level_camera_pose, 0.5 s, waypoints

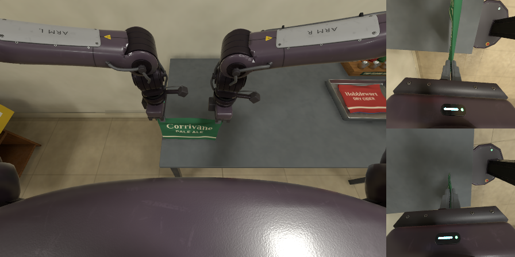R 94 499 300, -1 100 0, -3 0 -100, 2. L -116 500 308, 0 100 0, -3 0 -100, 2. Base. Head 0 62. Camera 729, 0 88 47, 100 0 0
R523625325499600500497500400002 L471625327500600500497500400002 B500500500 E500500

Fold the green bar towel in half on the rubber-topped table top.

R523625316499600499497499400000 L471625318500600500497500400001 E501500
